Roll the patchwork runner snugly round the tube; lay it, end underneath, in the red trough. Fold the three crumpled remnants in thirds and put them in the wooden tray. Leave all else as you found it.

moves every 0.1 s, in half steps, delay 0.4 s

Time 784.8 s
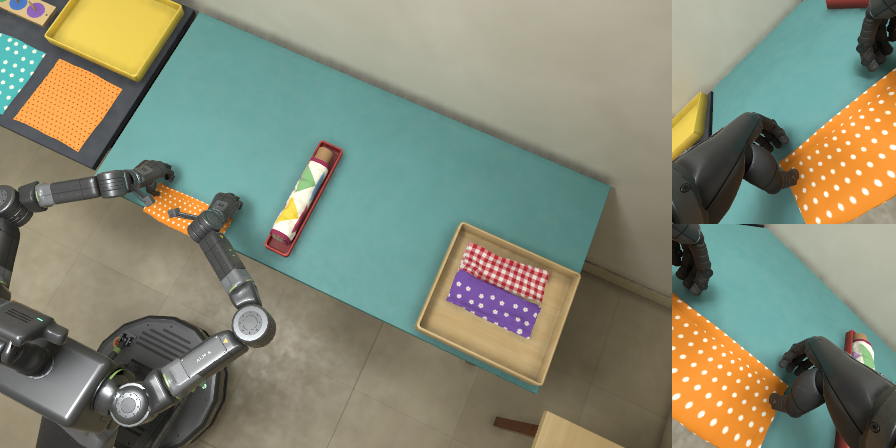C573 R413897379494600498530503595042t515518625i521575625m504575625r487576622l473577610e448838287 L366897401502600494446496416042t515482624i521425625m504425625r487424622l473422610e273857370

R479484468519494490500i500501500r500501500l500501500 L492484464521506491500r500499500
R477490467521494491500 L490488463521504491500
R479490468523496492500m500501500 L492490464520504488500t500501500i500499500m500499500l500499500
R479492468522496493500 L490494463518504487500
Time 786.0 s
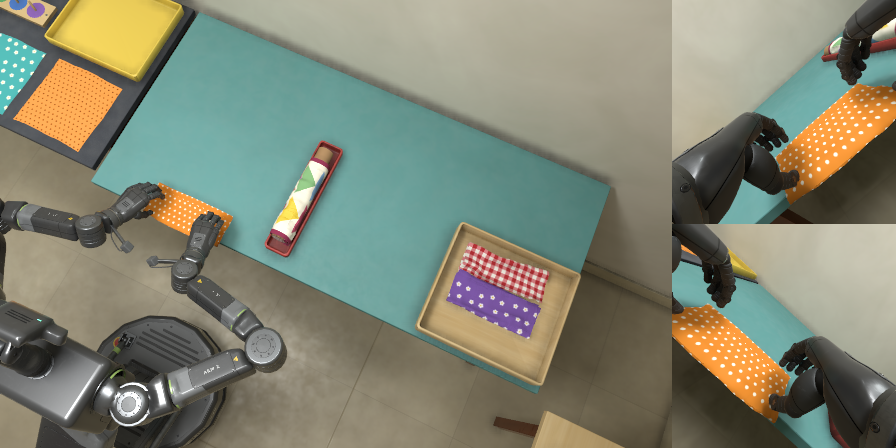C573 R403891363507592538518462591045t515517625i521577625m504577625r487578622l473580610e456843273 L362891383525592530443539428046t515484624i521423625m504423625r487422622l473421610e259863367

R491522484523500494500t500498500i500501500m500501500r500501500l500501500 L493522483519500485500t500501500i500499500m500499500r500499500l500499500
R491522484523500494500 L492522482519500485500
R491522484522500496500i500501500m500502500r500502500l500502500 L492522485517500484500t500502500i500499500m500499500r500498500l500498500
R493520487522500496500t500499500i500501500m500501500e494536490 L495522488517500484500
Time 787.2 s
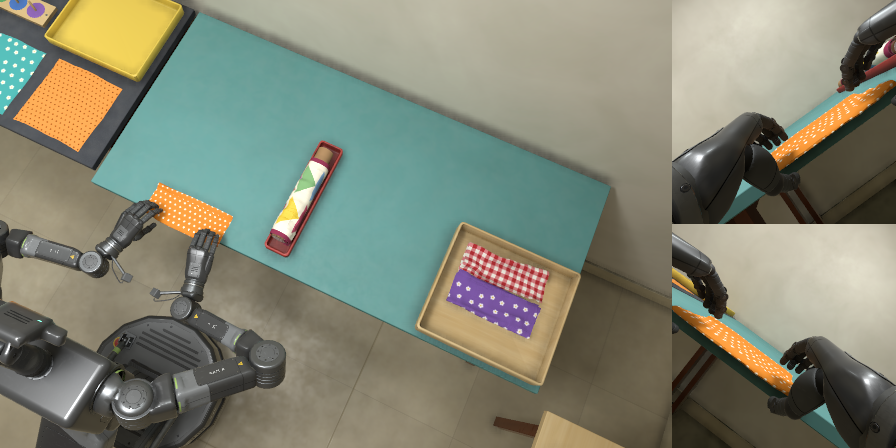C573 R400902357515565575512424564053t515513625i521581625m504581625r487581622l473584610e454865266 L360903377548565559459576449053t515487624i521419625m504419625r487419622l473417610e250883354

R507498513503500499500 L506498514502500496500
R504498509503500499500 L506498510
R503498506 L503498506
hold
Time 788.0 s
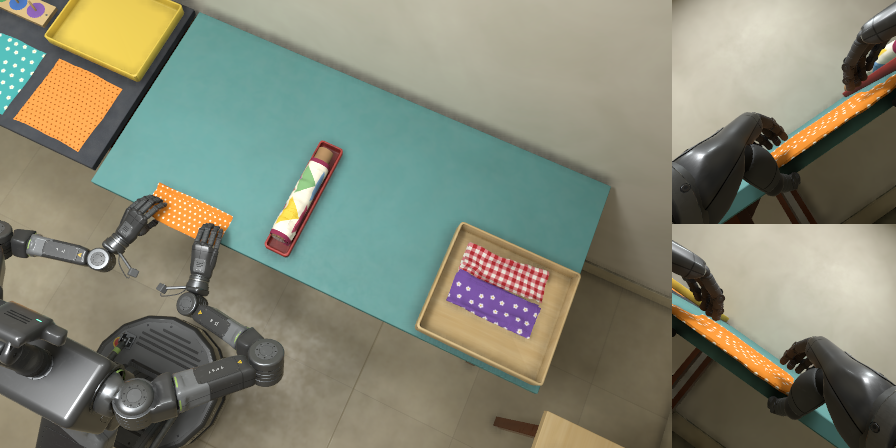C573 R402903363515559579511419558054t515513625i521581625m504581625r487581622l473584610e453868267 L363904382551559562463581454053t515487624i521419625m504419625r487419622l473417610e251884354

R498494499t501508500i500496500m500498500r500498500l500497500 L498492499t500498500i500503500m500503500r501502500
R498492499t500501500i500499500m500499500 L499490497t500495500i500502500m500501500r500502500l500502500
R499492497t500505500i500497500m500498500r500497500l500497500 L499490497t500498500i500502500m500502500r500502500l500500499
R499492497t500499500m500498500l500500499 L499490497499498502500t500497500r500502500l500503500
R499492497t500503500m500499500r500495500l500495500 L498490499t501493499i500504500m500503500r500503500l500504500
R499492497498500499500t500508499i500496500m500498500r500495500l500495500 L499490497t501491499i500505500
R499492497t500503500i500495500m500495500l500496500 L498490499m500503500r500506500l500506500
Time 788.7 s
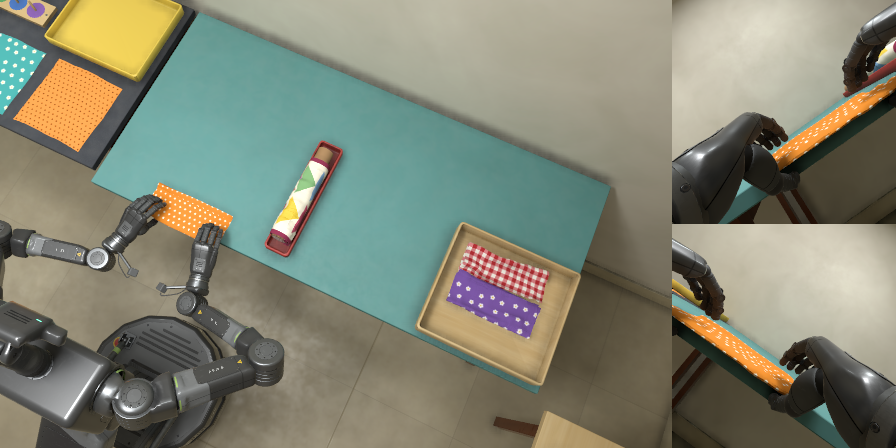C573 R402902363515559579511419558047t515517625i521579625m504580625r487580622l473581610e453868267 L362903382551559563463581454049t515485624i521421625m504421625r488420622l473418610e251884354

R499492497497500501500 L498490499499500502500i500503500m500503500r500506500l500506500
R499494497497500501500t500501500i500499500m500499500r500496500l500497500 L498490499498500504500t500495500i500503500m500503500r500506500l500505500
R499494497496500500500t500508499i500497500m500499500r500496500l500496500 L498492499496500503500l500503500
R499494497495500502500t500511498i500495499m500499499 L496492498496500503500t499495500i500503500m500502500r500503500l500503500
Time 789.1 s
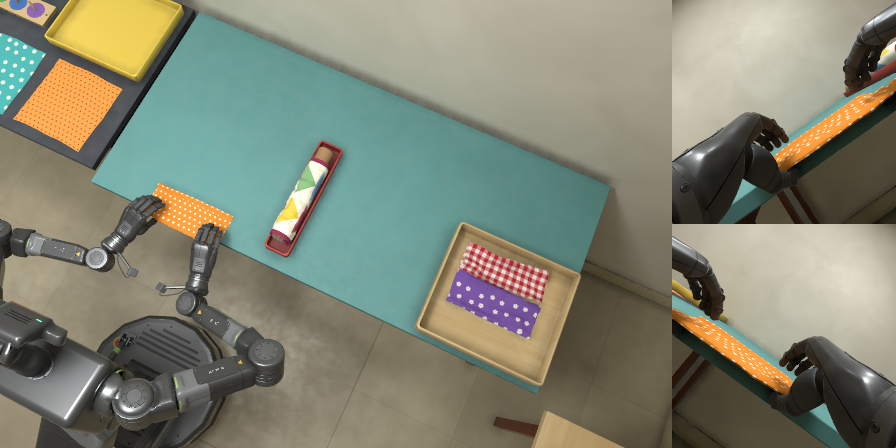C573 R402901363515560579511420559042t515520624i521576625m504578625r487575622l473576609e453867267 L362902382550560563462580454041t516480624i521425625m504423625r488423622l472422609e251884354

R499494497495500502500t500502500i500495500m500495500r500497500l500497500 L496492498496500503500t499494499i500503500m500503500r500503500l500503500
R499494497t500496500i500496500m500493500r500495500l500495500 L497494496496500503500i500503500m500503500r500503500l500503500
R499496497496500500500i500497501r500495500l500495500 L497496496496500503500t500495499i500503500m500503500r500503500l500503500
R498496495495500502500i500495500m500495500r500495500l500495500e504488502 L497496496495500504500t500496500m500503500
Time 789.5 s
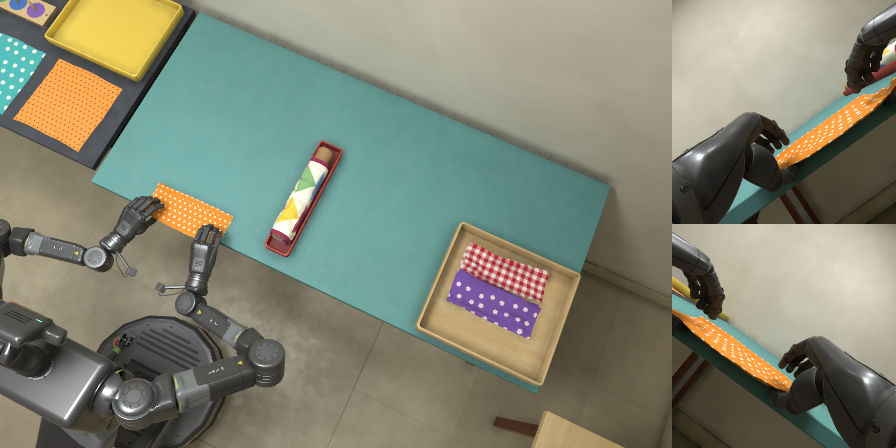C573 R402901362515561577511421560034t515524624i521572625m504574625r487570622l473573609e454866266 L362901382549562562461579452034t516477624i521429625m504427625r488430622l472428609e251883355

R498496495495500502500i500495500m500495500r500496500l500496500 Lt500495499i500503499r500502500l500502500
R498496495495500502500i500494499m500495500r500495500l500495500 L497498496496500503500t500494499i500504499m500503499r500503500l500503500
R499498497495500502500t500499501i500495500m500495500r500495500l500495500 L497498496495500504500t500497500i500502500m500502500
R499498497493500501500i500495500m500495500r500494500l500495500 L497498496495500504500i500501500m500502500r500502500
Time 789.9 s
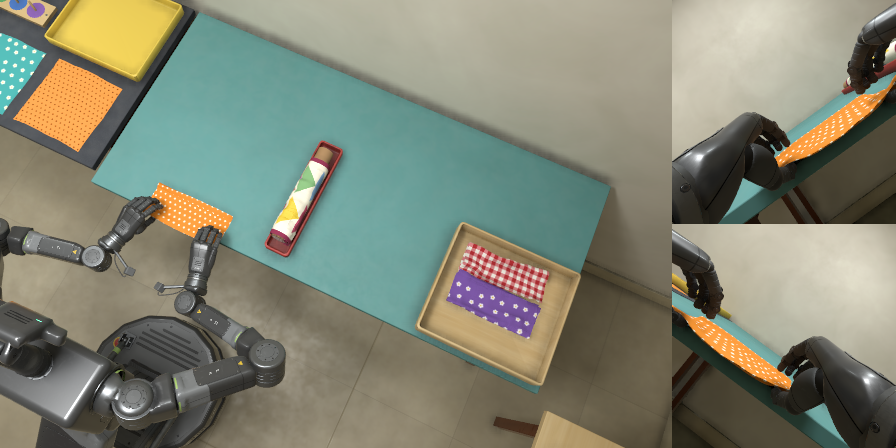C573 R402900362515564575512423563028t515524624i521566625m504567625r487565622l473567609e454865266 L362900381548564560460577450026t515472623i521432625m504430625r488434622l472432609e251882355

R499500497493500501500i500496500m500495500r500494500l500495500 L497498496495500504500t500499500i500501500m500502500r500502500l500502500e502488508
R498500495493500501500i500495500m500495500r500494500l500495500 L497500496495500504500t500496499i500503500m500503500r500502500l500502500
Ri500495500m500495500r500494500l500495500 Lt499500501i500502501m500504500r500505500l500505500
Ri500495500m500495500r500494500l500494500 Lt499500502i500502501m500504501r500505500l500506500
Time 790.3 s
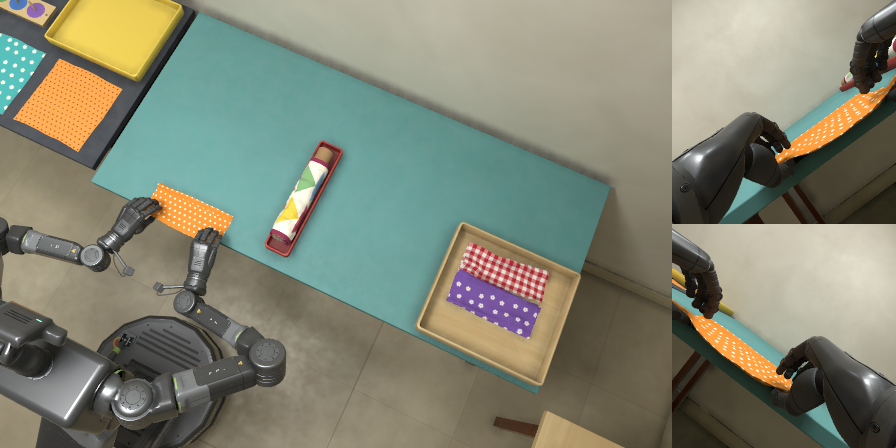C573 R402900361514567573513426566023t515523624i521560625m504561625r487559622l472561609e455863266 L361900381546567558458574448017t516467623i521436624m504434625r488437622l472435609e251881356

Ri500494500m500495500r500495500l500494500 Li500503500m500504500r500505500l501506500
Ri500495499m500495500 Lt500497500i500505500m500505500r500505500l501506500
Ri500495499m500495500 Lt500494500i500505500m500505500r500505500l500506500
Rt500510499m500499499 Li500505500m500505500r500505500l500506500
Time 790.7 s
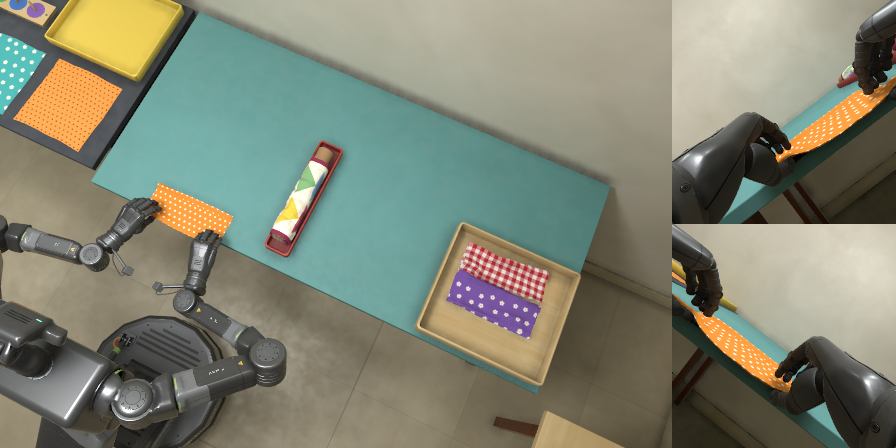C573 R402900360514570570513429569017t515522625i521554626m504555625r487552622l472555609e455862267 L361900381544570556456571446012t516465623i521438625m504437625r488440622l472438609e251879357

Rt501517497i499496498m500498498 Lt500495500i500505500m500505500r500505500l500505500
Rt501520495i499494497m500497498 Lt500494500i500505500m500505500r500505500
Rt501515496 Lt500494500i500506500m500505500
Lt500493499i500507498m500506499
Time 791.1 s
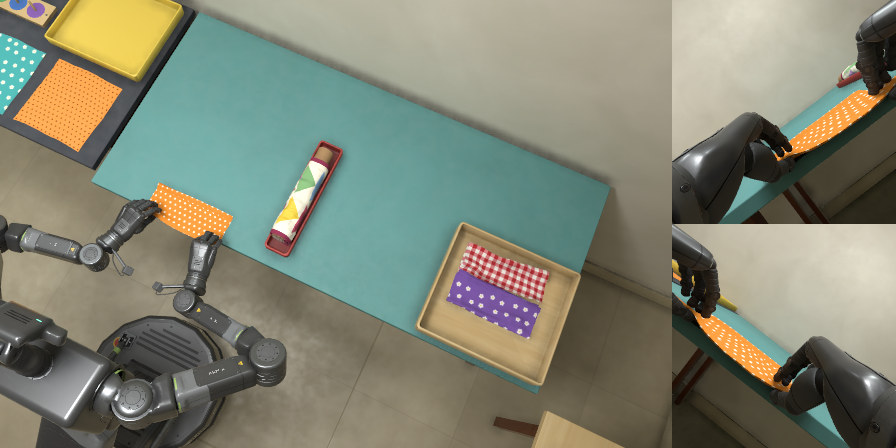C573 R402900360514570570513429569010t515522625i521547624m504549626r487547622l472549609e455862267 L361900381544570556456571446005t515463625i521443625m504443625r488447622l472446610e251879357

Ri499493497 Lt500494498i500505499m500503499
Ri499492497 Lt501488496i499508497m501504498
Lt501485495i499509497
Rt501513496m500496499 Lm500504498
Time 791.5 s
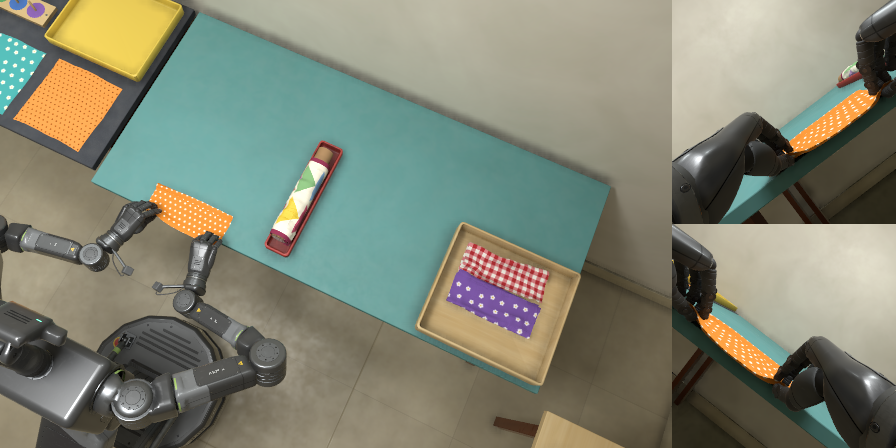C573 R402900360514570570513429569000t515532624i521547624m504548624r487547622l472549609e455862267 L361900381544570556456571446000t515460626i521446627m504447626r488453622l472451610e251879357

Rt501514496
R500496500t501515496i498493497 L500496500t501485495i498509497
R500492500m501496498 L500492500497500501500m501504498
R502486501m501495498 L500486500i499510496
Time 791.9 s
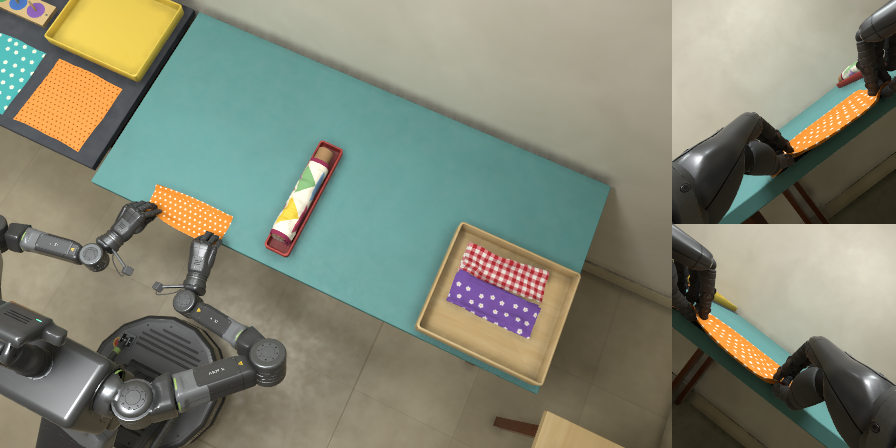C573 R402900360514570570513429569000t516533624i522547624m504548625r487547622l472549609e455862267 L361900381544570556456571446000t515460626i522447626m504449626r488453622l472451610e251879357

R502482501t501516495 L500482500t501484495i499510496
R503478504 L501478503500502500500
R502474508497500501500 L503474506497502501500
R505472512 L506472510t501484494i499511496m500505497
R507470513e503474506 L507470513i499512496
